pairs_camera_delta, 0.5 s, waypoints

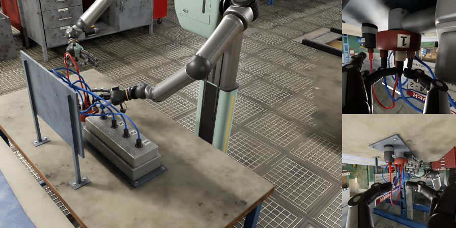R -497 -256 1834, 25 83 -50, 95 -12 28, 26, tips 0 -23 129, 23 102 129, 0 21 131, -23 102 129. L -359 -55 1614, -97 22 2, 11 52 -84, 11, tips 0 17 128, 23 -78 145, 0 -11 131, -23 -77 145. Base. Camera 1838, 5 -84 -54

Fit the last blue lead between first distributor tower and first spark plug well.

R: position x=+1 y=+0 z=+0 grip=+1 thumb thumb_x=+0 thumb_y=-1 thumb_z=+0 index index_x=+0 index_y=-1 index_z=+1 middle middle_x=+0 middle_y=-1 middle_z=+0 ring ring_x=+0 ring_y=+0 ring_z=+1 | L: position x=+65 y=-32 z=-22 rotation rx=+0.1 ry=+0.5 rz=-0.1 grip=+10 thumb thumb_x=+0 thumb_y=+3 thumb_z=+1 index index_x=+0 index_y=-22 index_z=-14 middle middle_x=+0 middle_y=-8 middle_z=+0 ring ring_x=+0 ring_y=-24 ring_z=-15 | base forward=+0 left=+0 turn_left=+0.0
